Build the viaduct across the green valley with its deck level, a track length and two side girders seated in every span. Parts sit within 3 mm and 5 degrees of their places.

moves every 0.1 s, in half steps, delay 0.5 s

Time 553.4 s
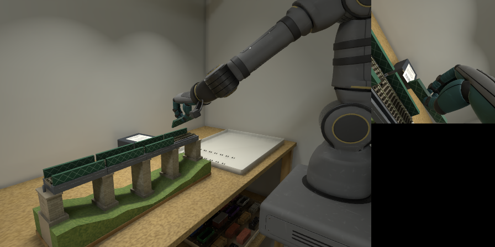C513 R499539422494584554429458557000t513533603i518546605m503546605e587467375

hold
hold
hold
R500500503
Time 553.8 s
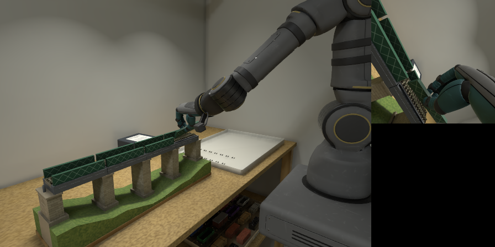C513 R500545416494584555429458557000t513533603i518546605m503546605e586467375

hold
hold
R500500503m500496498
hold
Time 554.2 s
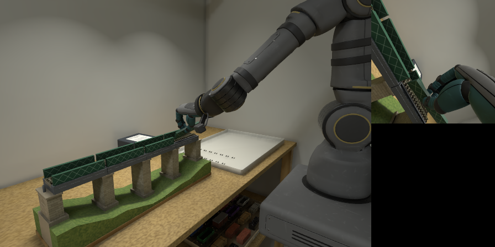C513 R500545416494584554429458557000t513532604i518545605m504546605e586467375

Rt501511496
R500500503
Rt500511496
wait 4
R500500503490500495500
R498502504480500494500
R498506504483498494500
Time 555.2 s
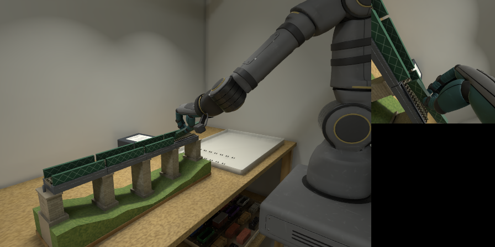C513 R500545416494584554429458557000t513533604i518545605m504546605e586467375

R500510506
R500510503
R501510501
R504506499
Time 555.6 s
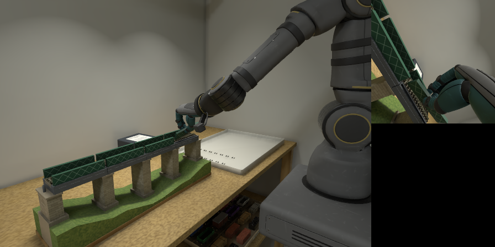C513 R500545416495585552429461558000t513533604i518545605m504546605e586467375

R504504499497502500500
R500500500492502491500
R494500500485502484500
R490500504478504477500
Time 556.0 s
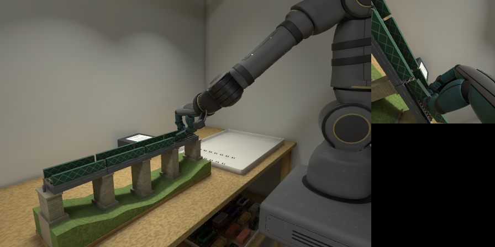C513 R500547416496588547427465559000t513533604i518545605m504546605e586467375

R489502505475504477500
R491502508472502482500
R493504510472500488500
R497504511475500494500
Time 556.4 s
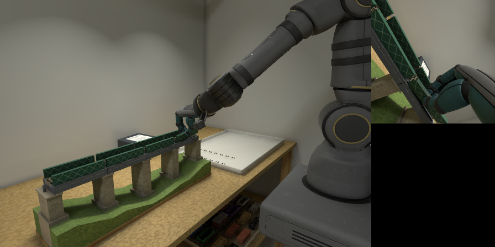C513 R501548416499590544427469561000t513533604i518545605m504546605e586467375

R498506510480500497500
hold
R501500504496500501500
hold
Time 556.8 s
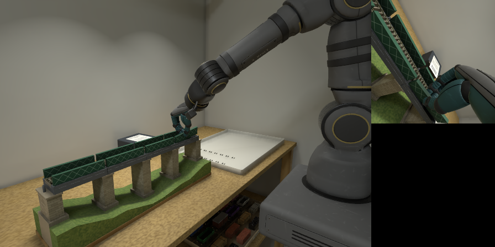C513 R499548416512595529426489566000t513533604i518545605m504546605e583468377

hold
hold
Rt501508498i499494498m500497499
Rt500503499i500498499m500499499
